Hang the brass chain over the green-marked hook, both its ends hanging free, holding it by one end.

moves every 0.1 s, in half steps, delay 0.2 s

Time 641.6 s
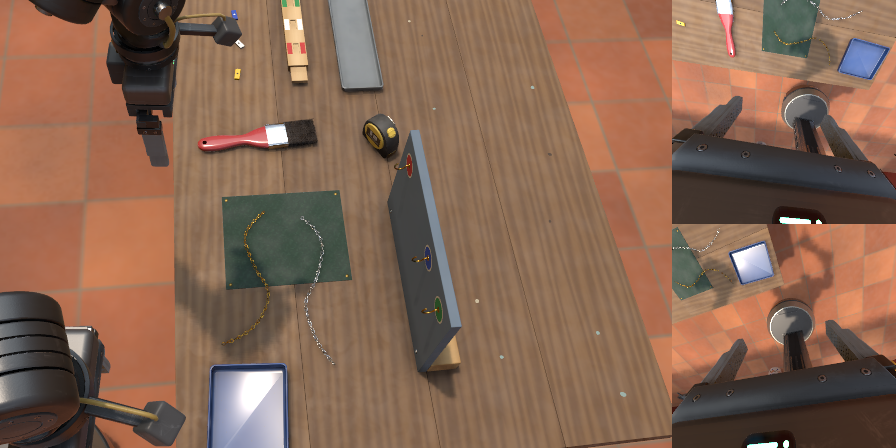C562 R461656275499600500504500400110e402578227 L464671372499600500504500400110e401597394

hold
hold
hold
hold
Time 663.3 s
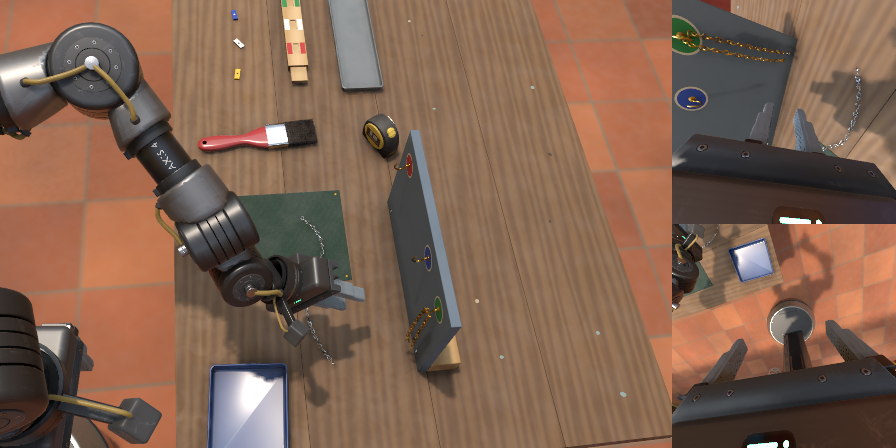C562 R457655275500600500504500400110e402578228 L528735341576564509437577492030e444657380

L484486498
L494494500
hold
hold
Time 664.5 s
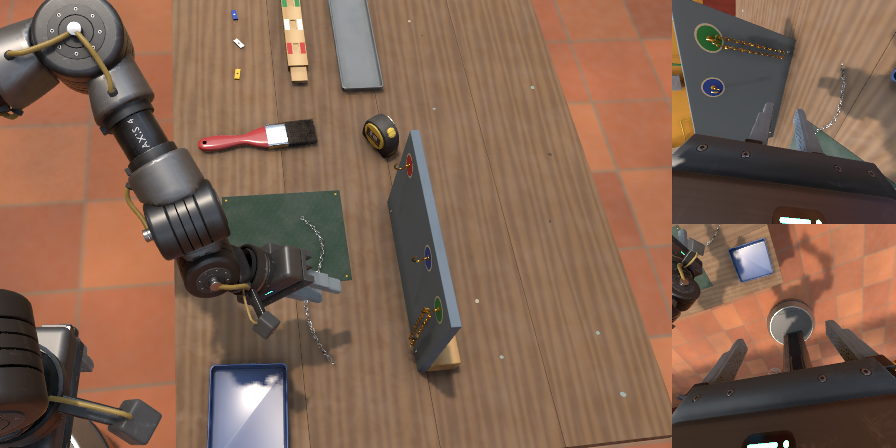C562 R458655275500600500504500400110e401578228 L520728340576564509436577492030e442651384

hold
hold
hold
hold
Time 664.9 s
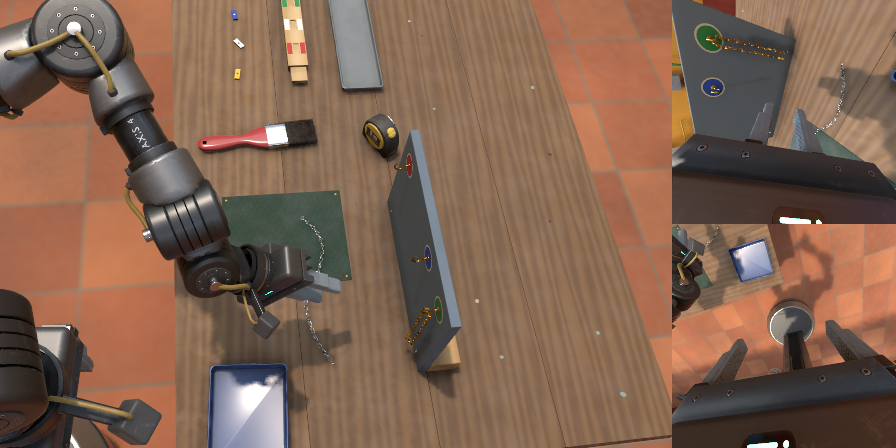C562 R458655275500600500504500400110e401578228 L520728340576564509436577492030e442651384

hold
hold
hold
hold
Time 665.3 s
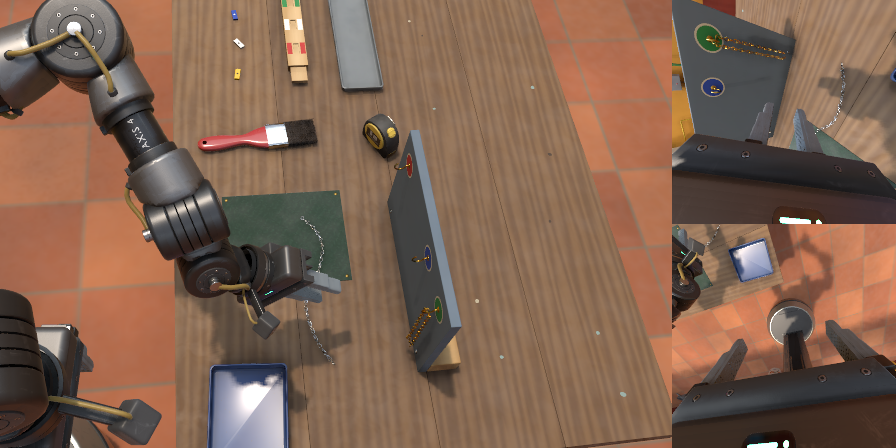C562 R458655275500600500504500400110e401578228 L520728340576564509436577492030e442651384

hold
hold
hold
hold
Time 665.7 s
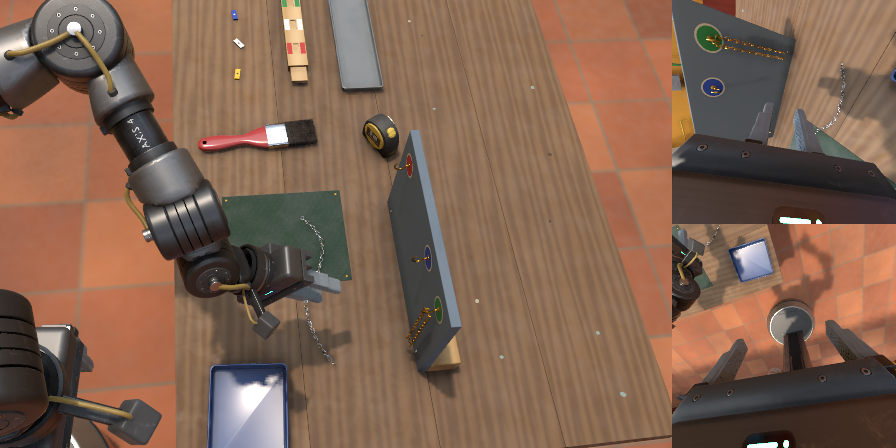C562 R458655275500600500504500400110e401578228 L520728340576564509436577492030e442651384

done
